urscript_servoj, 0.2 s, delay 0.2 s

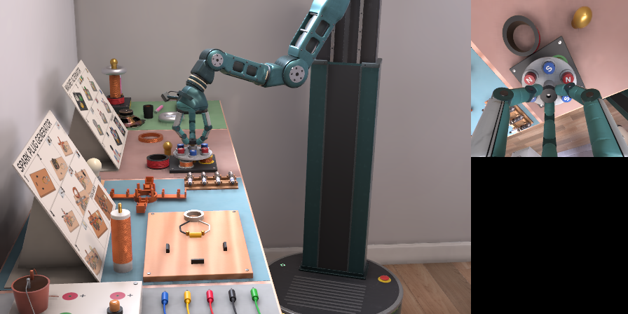R joints 51 25 84 8 -70 168, 411 -379 882, 1 0 -100, -78 63 -1, 24, tips 0 -22 150, 16 9 151, -17 10 151. Torso joints 720. Base. Camera 2236 277 1470, -91 -26 -31, -28 96 1
servoj([0.8843, 0.4319, 1.4725, 0.1471, -1.2164, 2.9349])
rq_move(214)
set_thumb([0.000, -0.022, 0.150])
set_index([0.016, 0.009, 0.151])
set_middle([-0.017, 0.010, 0.151])
set_torso([0.720])
set_base([0.000, 0.000, 0.0000])

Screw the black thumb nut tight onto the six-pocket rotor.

servoj([0.8828, 0.4424, 1.4611, 0.1452, -1.2184, 2.9271])
rq_move(206)
set_thumb([0.000, -0.024, 0.150])
set_index([0.018, 0.010, 0.150])
set_middle([-0.019, 0.011, 0.151])
set_base([0.000, 0.000, -0.0001])
